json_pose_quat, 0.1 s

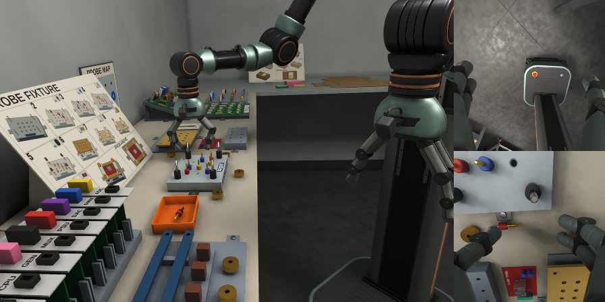R 500 -392 46, 0 0 -100, 73 -68 0, 66, tips 0 -42 142, 12 41 143, -12 40 143. L 484 182 114, 0 0 -100, 0 -100 0, 126, tips 0 75 145, 12 -74 147, -12 -74 147. Base. Camera 941 367 348, -56 -75 -35, -79 61 -5
{"right": {"position": [0.500, -0.392, 0.046], "rotation": [0.000, -0.916, -0.400, -0.001], "gripper": 0.066, "thumb": [0.000, -0.042, 0.142], "index": [0.012, 0.041, 0.143], "middle": [-0.012, 0.040, 0.143]}, "left": {"position": [0.484, 0.182, 0.114], "rotation": [0.000, -1.000, 0.000, 0.001], "gripper": 0.126, "thumb": [0.000, 0.075, 0.145], "index": [0.012, -0.074, 0.147], "middle": [-0.012, -0.074, 0.147]}, "base": [0.000, 0.000, 0.000]}

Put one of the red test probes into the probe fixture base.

{"right": {"position": [0.500, -0.392, 0.024], "rotation": [0.000, -0.916, -0.400, 0.000], "middle": [-0.012, 0.041, 0.143]}, "left": {"rotation": [0.000, -1.000, 0.000, 0.000]}}
